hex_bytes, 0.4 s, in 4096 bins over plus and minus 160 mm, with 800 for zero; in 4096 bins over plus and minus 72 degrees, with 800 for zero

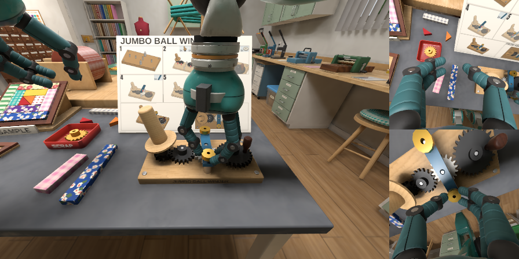R 26 177 202, 0 100 0, 92 0 -39, 17, tips 0 -19 145, 12 16 147, -12 15 146. L -244 50 265, -1 81 58, 99 -7 10, 31, tips 0 25 146, 12 -24 147, -12 -23 146. Base. Head 0 32. Camera 251, 0 53 85, 100 0 0

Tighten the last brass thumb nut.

8198037FE7FF7FFD62FC98008107F08007EB7EE8007E07F6800800800800800800C00800800800800800800800800800800800800800800
